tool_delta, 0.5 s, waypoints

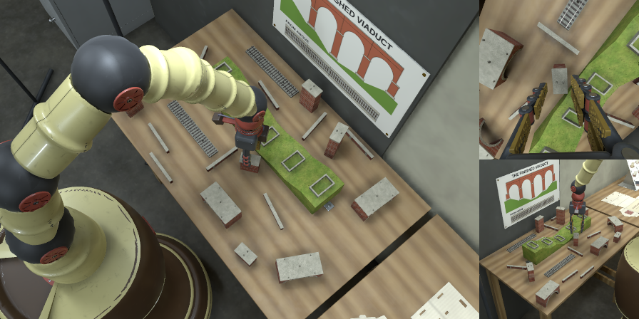R -2 1184 503, 0 100 0, 26 0 97, 44. Base. Camera 1298, -2 93 38, 100 3 0

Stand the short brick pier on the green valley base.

R501501539 B500500500
